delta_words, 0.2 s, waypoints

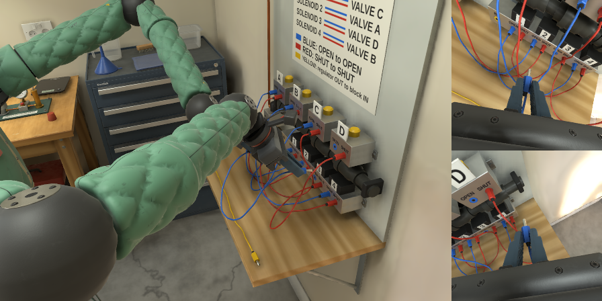R 132 514 704, 64 76 6, 1 7 -100, 13. L 32 580 909, 58 76 28, 53 -9 -85, 13. Base. Camera 757, -4 54 84, 100 7 0

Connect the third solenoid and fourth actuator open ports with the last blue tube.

R right 17 up 5 away 5 tipaway 1 ccw 9 close 13 L right 32 down 15 near 37 tipnear 1 cw 9 close 13 B500500500
